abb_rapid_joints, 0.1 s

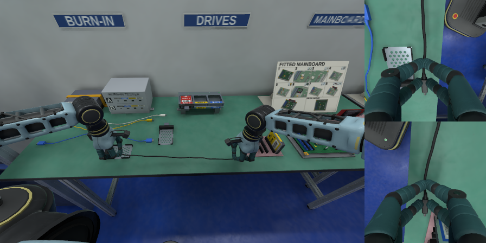R joints 104 16 -124 80 111 -63 22, 518 -74 61, -1 2 -100, 85 53 1, 0, tips 19 -3 131, 19 5 133, -19 9 130, -19 -10 131. L joints 63 103 -75 130 88 -77 50, 322 395 98, 1 -1 -100, -92 -38 0, 0, tips 19 2 131, 19 -7 132, -19 -11 131, -19 8 130. Torso joints 722. Base. Camera 130 32 576, 67 26 -70, 37 -93 0
T_ROB_R: MoveAbsJ [103.6,16.3,-124.1,80.0,110.9,-62.9,22.4], vmax, fine, tool0;
T_ROB_R: g_MoveTo 0.0;
T_ROB_R: Set_thumb [18.5,-3.2,130.6];
T_ROB_R: Set_index [18.6,5.0,132.6];
T_ROB_R: Set_middle [-18.6,9.4,130.0];
T_ROB_R: Set_ring [-18.6,-10.3,130.6];
T_ROB_L: MoveAbsJ [63.5,103.4,-74.6,130.0,88.2,-77.3,49.9], vmax, fine, tool0;
T_ROB_L: g_MoveTo 0.0;
T_ROB_L: Set_thumb [18.6,1.5,131.0];
T_ROB_L: Set_index [18.6,-7.2,131.7];
T_ROB_L: Set_middle [-18.6,-11.4,130.6];
T_ROB_L: Set_ring [-18.6,8.3,130.1];
Set_torso [721.8];
Set_base [0.0,0.0,0.0];

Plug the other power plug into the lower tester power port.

T_ROB_R: MoveAbsJ [111.7,16.9,-120.4,85.4,115.0,-69.0,25.9], vmax, fine, tool0;
T_ROB_R: Set_thumb [18.5,32.1,100.2];
T_ROB_R: Set_index [18.6,-45.0,75.6];
T_ROB_R: Set_middle [-18.6,-37.1,83.3];
T_ROB_R: Set_ring [-18.6,37.2,83.0];
T_ROB_L: MoveAbsJ [70.9,110.4,-68.4,131.1,97.9,-87.8,44.2], vmax, fine, tool0;
T_ROB_L: Set_thumb [18.5,-34.7,98.4];
T_ROB_L: Set_index [18.6,41.2,78.6];
T_ROB_L: Set_middle [-18.6,35.4,84.0];
T_ROB_L: Set_ring [-18.6,-37.1,83.0];
